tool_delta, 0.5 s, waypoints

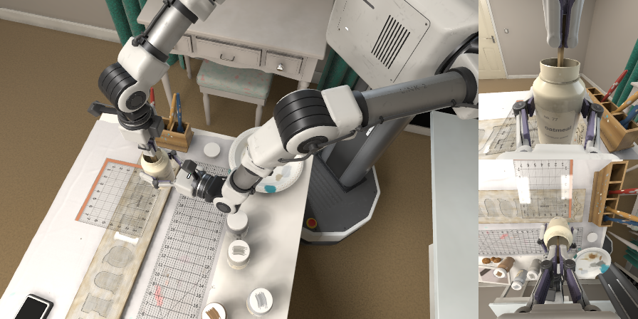R -189 690 386, 0 100 0, 23 0 97, 3. L -203 780 392, -92 0 40, 40 0 92, 66. Camera 961, 2 89 46, 100 -3 0

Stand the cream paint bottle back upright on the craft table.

R500500500501499500543 L501500501500500500490
